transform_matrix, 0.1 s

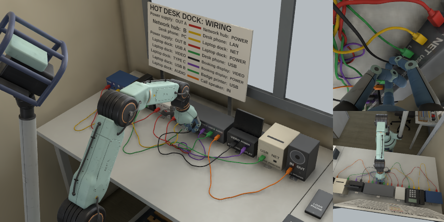R 610 42 41, 28 0 -96, 96 0 28, 16, tips 0 28 102, 7 6 146, -9 6 146. Base. Camera -504 -883 1179, 59 56 -58, 65 -76 -7
matrix: 0.004 0.961 0.275 0.610 1.000 -0.004 0.000 0.042 0.001 0.275 -0.961 0.041; gripper: 0.016; thumb: 0.000 0.028 0.102; index: 0.007 0.006 0.146; middle: -0.009 0.006 0.146
base: 0.000 0.000 0.000

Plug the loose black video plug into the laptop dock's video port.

matrix: 0.002 0.960 0.280 0.614 1.000 -0.002 0.000 0.043 0.001 0.280 -0.960 0.040; gripper: 0.015; index: 0.007 0.004 0.146; middle: -0.008 0.004 0.146
